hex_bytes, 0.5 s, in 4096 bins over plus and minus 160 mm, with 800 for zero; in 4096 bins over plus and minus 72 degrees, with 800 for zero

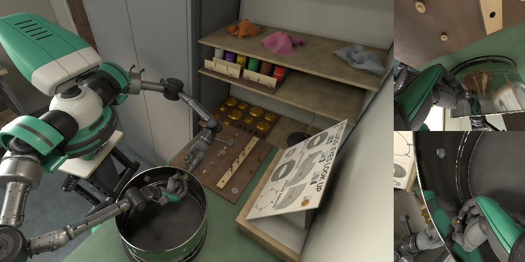R -49 723 504, 47 1 88, 43 87 -24, 1, tips 18 34 106, 20 58 108, 7 44 67, -10 40 60, -21 39 54. L -28 720 538, -48 0 -88, 24 -96 -13, 0, tips 16 -38 124, 17 -53 125, 7 -45 64, -10 -43 57, -22 -41 52. Base. Camera 833, 0 68 73, 100 0 0

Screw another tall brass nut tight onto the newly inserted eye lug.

80B8017FF804804811FFF80080080080080080080080E7CE8028107DC7FA8117E18027FF8017FD807986FFF7EC8378197F67D880A800800800800800800800800800800800800
